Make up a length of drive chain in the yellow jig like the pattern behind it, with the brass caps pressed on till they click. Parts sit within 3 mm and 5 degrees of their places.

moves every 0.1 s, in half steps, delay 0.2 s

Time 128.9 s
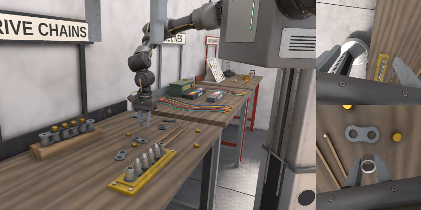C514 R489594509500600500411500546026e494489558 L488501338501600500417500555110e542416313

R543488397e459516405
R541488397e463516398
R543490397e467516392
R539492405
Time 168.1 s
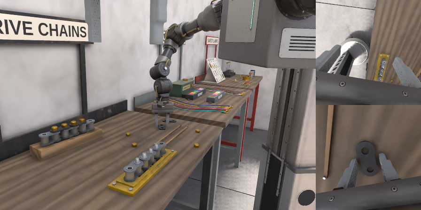C514 R509609550500600500400500494044e524491587 L488501338501600500417500555110e543417313

R500500500500500500460
R500500500500500500460
R500500500500500500460
R500500500500500500464
hold
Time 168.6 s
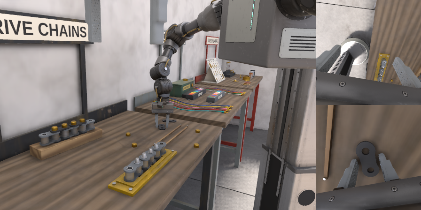C514 R508609550500600500400500494030e524491587 L488501338501600500417500555110e543417313

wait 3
R500484500
R498468496
R494458482500502500500e494478502
R489460462500504500500e476486488
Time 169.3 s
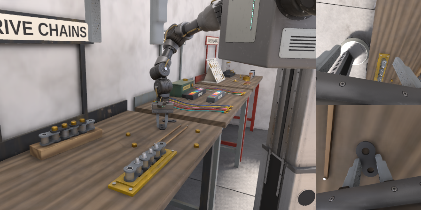C514 R508608550500600500400500494030e525490588 L488501338501600500417500555110e542417313

R481468434500508500500e454498469
R473480410500512500500e435512451
R469486394500514500500
R467486390500514500500
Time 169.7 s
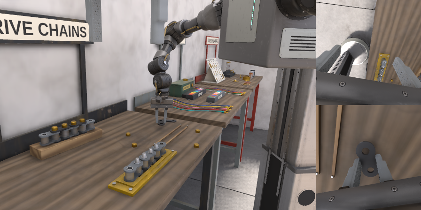C514 R506601541500600500400500498030e517489583 L488501338501600500417500555110e542417313

R467484390500514500500
R467484388500514500500
R469486388500514500500e425510399
R467486388500514500500
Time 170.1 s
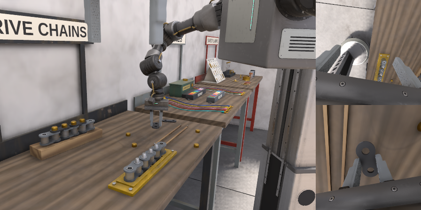C514 R499598519500600500400500508030e501493567 L488501338501600500417500555110e543417313

R467486388500516500500
R467484388500516500500
R469484388500514500500
R467484390500514500500e459498391
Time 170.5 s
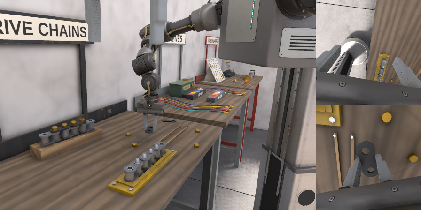C514 R493595496500600500402500518030e489494546 L488501338501600500417500555110e542417313

R469486390500514500500e467498394
R467484388500514500500e475498396
R469484390500514500500e483500396
R469484388498514502500e487496394
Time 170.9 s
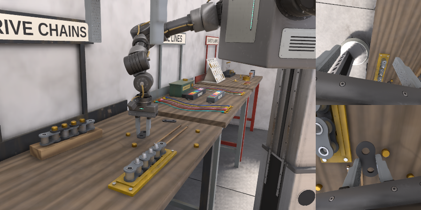C514 R486592474500600500404500528030e482495525 L488501338501600500417500555110e543417313

R479486388498514502500e493494394
R493484390500514500500
R513486398500514500500
R531490410500512502500e511500412
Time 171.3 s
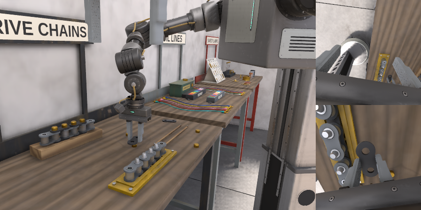C514 R481589451500600500407500537030e481494503 L488501338501600500417500555110e543417313

R537498428498510502500e509490426
R533504446498508500500e509490440
R522510468e509502462
R512512482500502500500e508510478
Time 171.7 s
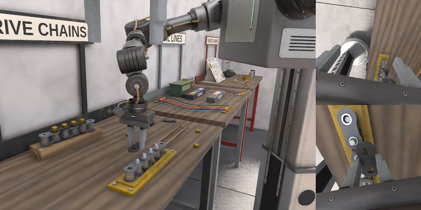C514 R486588434499600500410499545030e483493488 L488501338501600500417500555110e543417313

R504510494500502500500e506512492
R502504498
hold
hold
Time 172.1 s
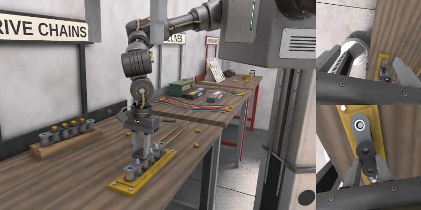C514 R489590431500600500412500547030e484494485 L488501338501600500417500555110e542416313

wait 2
R500500500
R500504500
R500508500
R500508500
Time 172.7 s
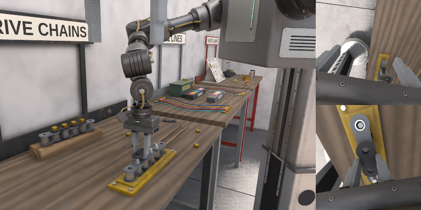C514 R489590431500600500412500547030e484495485 L488501338501600500417500555110e542417313

R500508500
R500508500
R500510500
R500510500
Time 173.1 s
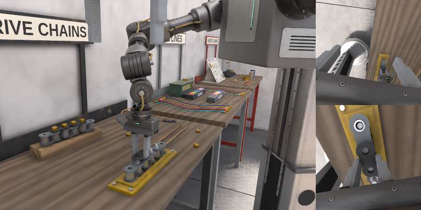C514 R489592431500600500412500547030e484496485 L488501338501600500417500555110e542417313

R500510502
R500510502
R500510502
hold
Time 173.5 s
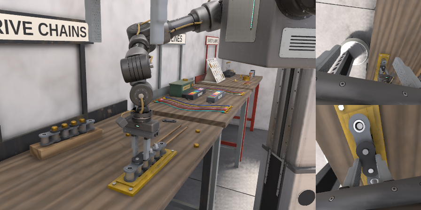C514 R489594431500600500411500547030e485497485 L488501338501600500417500555110e542417313

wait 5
R500498502
hold
hold
R500498502500500500513
hold
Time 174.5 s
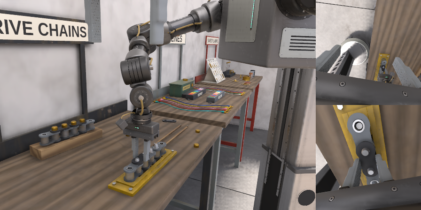C514 R489595431500600500411500546030e485498485 L488501338501600500417500555110e542417313

hold
hold
hold
hold
hold
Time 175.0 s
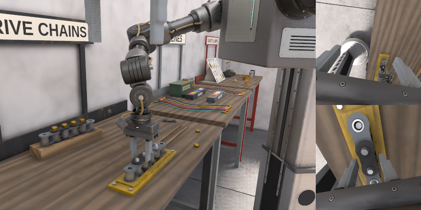C514 R489595431500600500411500547043e485498485 L488501338501600500417500555110e542417313

hold
hold
R502502498
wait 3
R500482506
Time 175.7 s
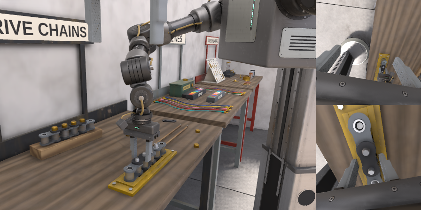C514 R489595430500600500411500546043e485498484 L488501338501600500417500555110e542417313

R502468514500504500500
R507462540500510500500
R517472568500518500500
R521484598500522500500e483494592
R523494612500526500500e489500604
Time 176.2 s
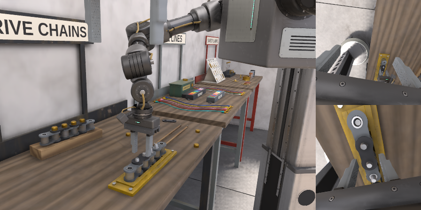C514 R490590436500600500414500550043e482495493 L488501338501600500417500555110e542417313

R524500620502528498500e495502610
R526502618500528498500e503504612
R524506618500526500500
R524510618500526500500
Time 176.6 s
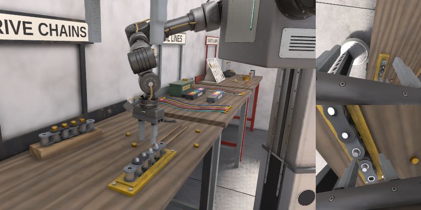C514 R495589458500600500424500565043e481495514 L488501338501600500417500555110e543417313

R524512618502528498500
R526514616500528498500
R526516618500528500500e542498619
R524514618500526500500e552494617
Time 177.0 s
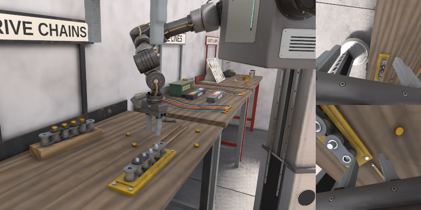C514 R499590481500600500438500579043e486497538 L488501338501600500417500555110e543417313

R524514616502526500500e560494617
R526514618500528500500e574494615
R526514618500528500500
R524514618500528500500
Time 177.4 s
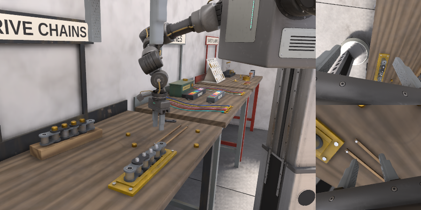C514 R504593505500600500454500589043e498496562 L488501338501600500417500555110e542417313

R522514616500526500500
R524514616500526500500
R524514616500526500500
R526514618500528500500
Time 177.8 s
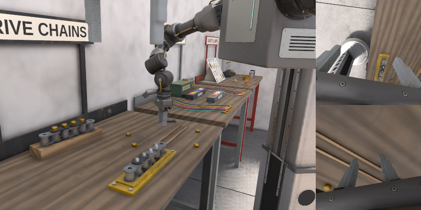C514 R509596529500600500472500596043e517492583 L488501338501600500417500555110e543417313

R524514616500528500500e587464557
R524512616500528500500e577466543
R523512608500526500500e568468535
R521512600500522500500
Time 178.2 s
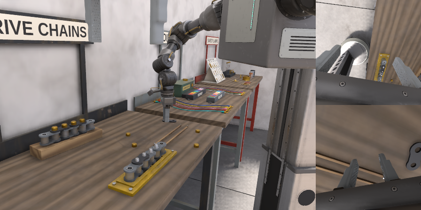C514 R515599552500600500491500600043e535485595 L488501338501600500417500555110e543417313

R517510582500518500500
R513506568500516500500
R509504546502512500500
R506504530
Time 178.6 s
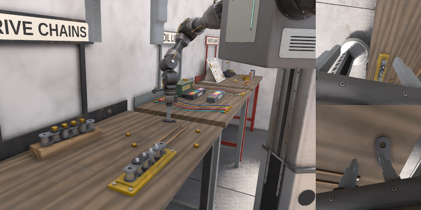C514 R519602573500600499507501600043e545481599 L488501338501600500417500555110e543417313

R502502514500502502500
hold
R502498500500500500500
hold
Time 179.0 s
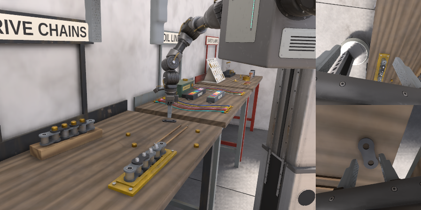C514 R519602577500600500510500600043e547481600 L488501338501600500417500555110e543417313

R500500498
R500506498
R500518500500496500500
R502526500
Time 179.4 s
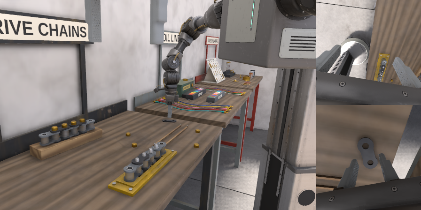C514 R520602577500600500510500600043e547481599 L488501338501600500417500555110e542417313

R500530500500496500500
R500526500
R500520500500498500500
R502512502
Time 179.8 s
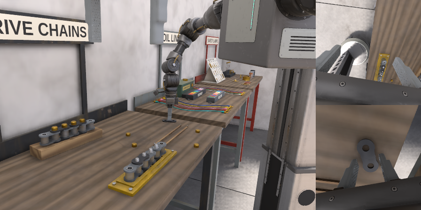C514 R520607577500600500507500600043e544484598 L488501338501600500417500555110e543417313

hold
hold
hold
R500500500500500500460
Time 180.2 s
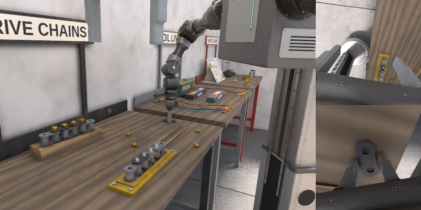C514 R520609577500600500507500600043e543485598 L488501338501600500417500555110e543417313

R500500500500500500460
R500500500500500500462
hold
hold
hold
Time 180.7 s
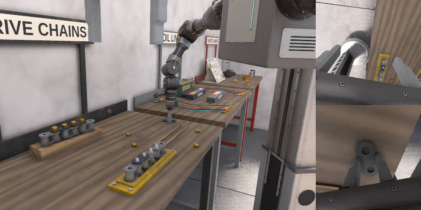C514 R520609577500600500507500600030e543485598 L488501338501600500417500555110e543417313

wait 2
R500484498
R498470496
R494458484500496500500
R490460468500490500500
R483470438500482500500
R475480416500478500500
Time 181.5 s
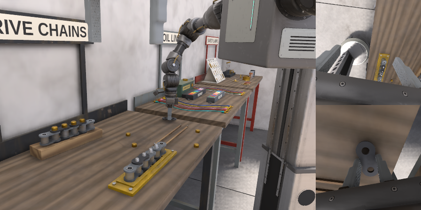C514 R519603575500600500505500600030e545482599 L488501338501600500417500555110e542417313

R469486398500474500500e438520475
R469486394500472500500e424522465
R469486392500470500500
R471486390500470500500
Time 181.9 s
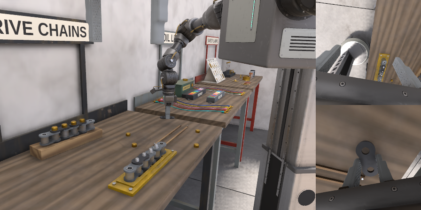C514 R514599558500600500489500599030e535485594 L488501338501600500417500555110e543417313

R469488392500472500500
R469488390500472500500
R467486390500472498500
R469486392500472498500e409518413
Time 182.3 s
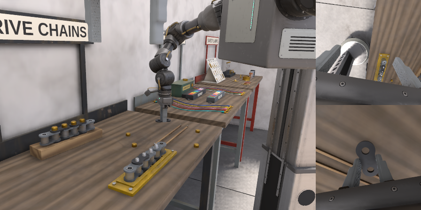C514 R508597536500600500469500595030e517491583 L488501338501600500417500555110e543417313

R469486390500472500500e411512407
R471486390500470500500e417510401
R471486392500470500500e425506399
R469486392500472500500
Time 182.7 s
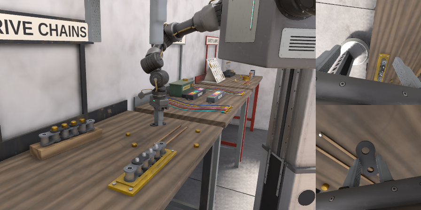C514 R502594514500600500451500587030e500494565 L488501338501600500417500555110e542417313

R467486392500472500500
R469486392500472500500
R469486392500472502500
R473486390498472502500e463494392
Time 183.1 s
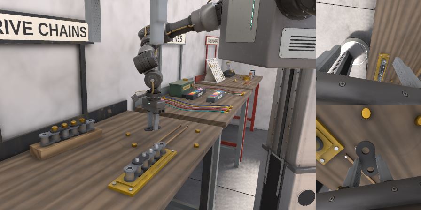C514 R496592492500600500434500575030e488495543 L488501338501600500417500555110e542417313

R483486388498472500500e469492390
R497486392500472500500e477494390
R517488402500474500500e487498400
R533490416500476500500e491492406
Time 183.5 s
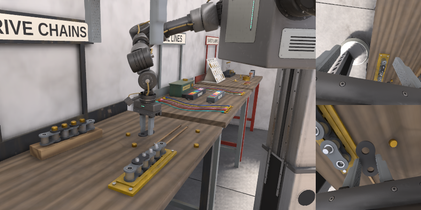C514 R491589470500600500421500561030e481494521 L488501338501600500417500555110e543417313

R537498432498480500500e495488418
R531504448498484500500e499490434
R520510468500490500500
R512512482500494500500
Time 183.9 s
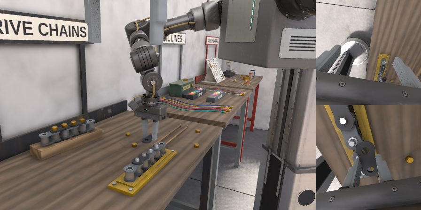C514 R497588454500600500412500548030e480492505 L488501338501600500417500555110e542417313

R506510494
hold
hold
hold
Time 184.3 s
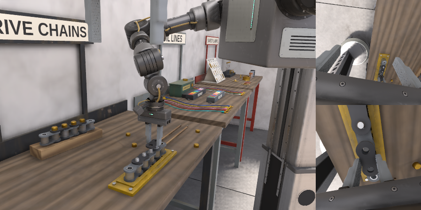C514 R499590450500600500410500544030e481494501 L488501338501600500417500555110e542417313

hold
R500500500
R500506502
R500508502
R500510502
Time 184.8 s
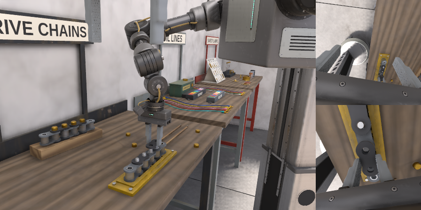C514 R499590450500600500410500544030e481494502 L488501338501600500417500555110e542416313

R500510500
R500510500
R500508500
R500508500
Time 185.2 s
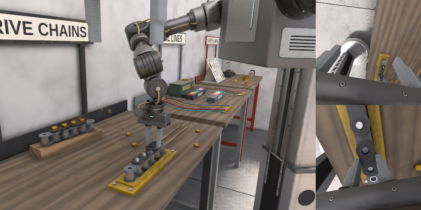C514 R499593451500600500410500545030e481496502 L488501338501600500417500555110e542417313

R500510500
R500510500
R500508500
hold
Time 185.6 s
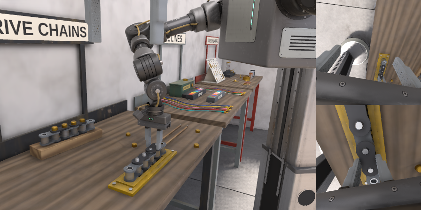C514 R499594451500600500410500545030e482497502 L488501338501600500417500555110e542417313

hold
hold
R500500500500500500512
hold
hold
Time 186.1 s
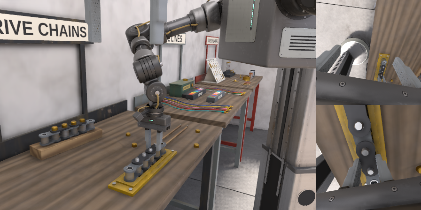C514 R499595451500600500410500545030e482497502 L488501338501600500417500555110e542417313

hold
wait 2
R500484502
R498470508500500500492
R488464524
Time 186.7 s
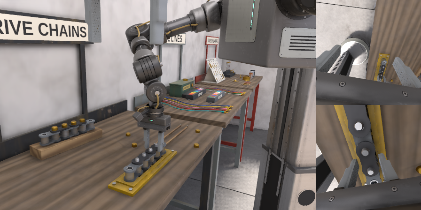C514 R499595451500600500410500545042e482497502 L488501338501600500417500555110e542417313

R475472544
R461488567
R453506583e499486584
R449526591500502500500e505494586
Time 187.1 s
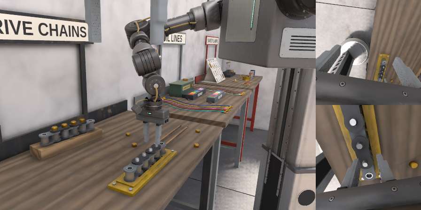C514 R496589456500600500410500544034e480492511 L488501338501600500417500555110e542417313

R449540589
R455544583
R459540573
R465532560
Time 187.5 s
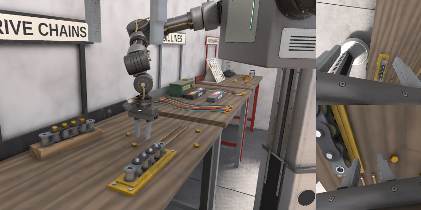C514 R486595474500600500411500545034e482493527 L488501338501600500417500555110e542417313

R473526548
R482518534
R488510522
R494504510
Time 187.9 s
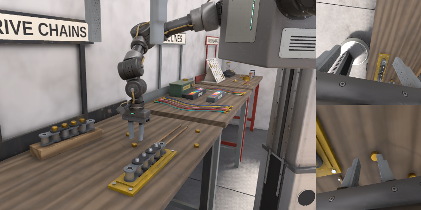C514 R479601485500600500411500545034e485495535 L488501338501600500417500555110e543417313

R498502502
hold
hold
hold
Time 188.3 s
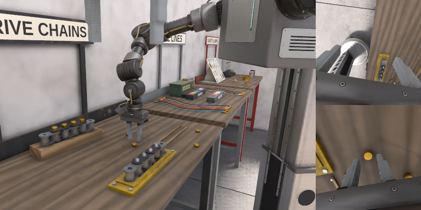C514 R478602488500600500411500545034e485495536 L488501338501600500417500555110e543417313

R500516500500502500500
R502532500
R502536500
R500526500
R500514500
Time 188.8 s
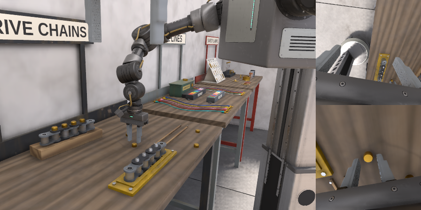C514 R478606487500600500411500546034e486499535 L488501338501600500417500555110e542417313

hold
hold
R500498500500500500465
hold
R500500500
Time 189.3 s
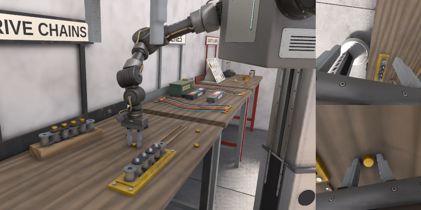C514 R478609487500600500411500546034e486500534 L488501338501600500417500555110e542417313

hold
hold
hold
hold
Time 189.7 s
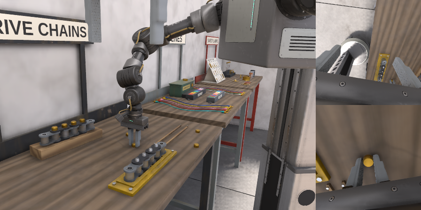C514 R478609487500600500411500546021e486500534 L488501338501600500417500555110e542417313

hold
R500484500e494484498
R500468498
R498456482
R500456464
R497460434
R495468410
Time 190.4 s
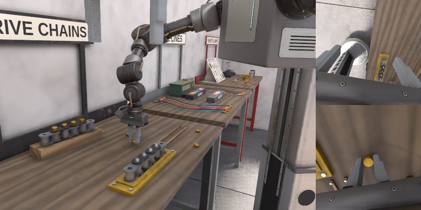C514 R478602485500600500411500546021e484495533 L488501338501600500417500555110e542417313

R493474394e481494404
R495474388e483488394
R495472388
R497470388
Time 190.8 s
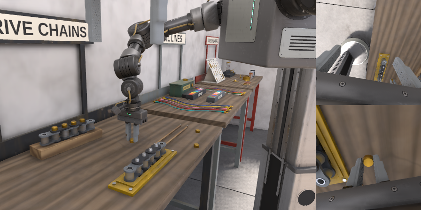C514 R477596467500600500411500546021e480493516 L488501338501600500417500555110e542417313

R505470390
R515472392
R527476404
R537480416
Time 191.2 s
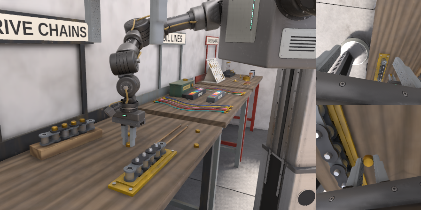C514 R477590445500600500411500546021e481491496 L488501338501600500417500555110e542417313

R539490435e515498436
R533500448
R522510468
R512514482
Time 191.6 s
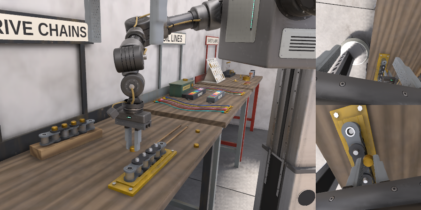C514 R484587429500600500411500546021e484491482 L488501338501600500417500555110e542416313

R504510494
R500504498
hold
hold
